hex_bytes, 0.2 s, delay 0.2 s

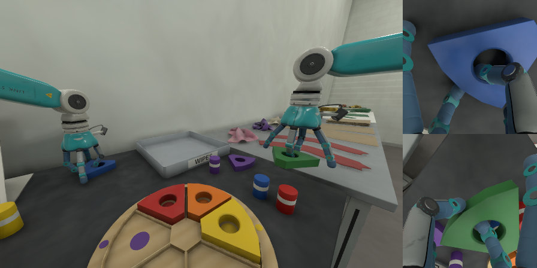R 251 148 338, 0 100 0, -79 0 -62, 18, tips 0 -16 122, 76 0 122, 0 16 122, -76 0 122. L -374 227 393, 1 100 0, 83 0 56, 18, tips 0 16 122, 76 0 121, 0 -15 122, -75 0 122. Base. Camera 242, 0 27 96, 100 0 0

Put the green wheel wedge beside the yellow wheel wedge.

85691A7F980B80096EF99800800800800800800800800800800800800800800800800800800FA3800800800800800800800800800800800800800800800
